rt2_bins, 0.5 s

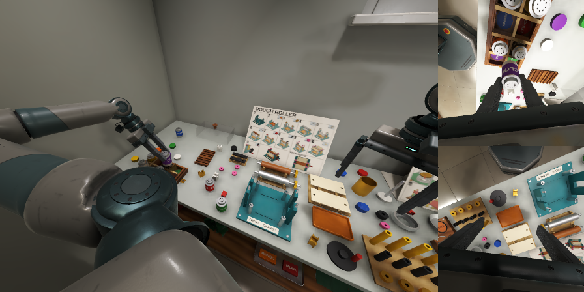R 575 32 266, 0 0 -100, 0 100 0, 128. L 191 637 149, 38 -27 -88, 59 80 1, 43. Base. Head 55 38. Camera 103 73 606, 45 64 -62, 82 -58 0

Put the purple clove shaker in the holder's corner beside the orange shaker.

0 128 128 128 128 128 128 0 122 114 106 129 129 112 190 128 128 128 128 128
